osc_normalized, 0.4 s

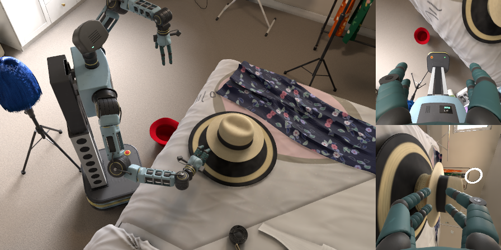R 486 -465 988, 75 63 -19, 14 12 98, 26, tips 19 -21 131, 19 21 131, -19 21 131, -19 -21 131. L 411 -1 1264, 0 0 -100, 0 -100 0, 112, tips 19 66 131, 19 -66 131, -19 -66 131, -19 66 131. Camera 71 -1253 2389, 22 56 -80, 95 -32 4

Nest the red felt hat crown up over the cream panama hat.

[-0.170, 0.545, 0.068, -0.057, 0.054, 0.124, 0.53, 0.000, 0.000, 0.000, 0.000, 0.000, 0.000, 0.000, 0.000, 0.000, 0.000, 0.000, 0.000, -0.001, -0.003, 0.000, 0.000, 0.000, 0.000, -1.00, 0.000, 0.000, 0.000, 0.000, 0.000, 0.000, 0.000, 0.000, 0.000, 0.000, 0.000, 0.000]
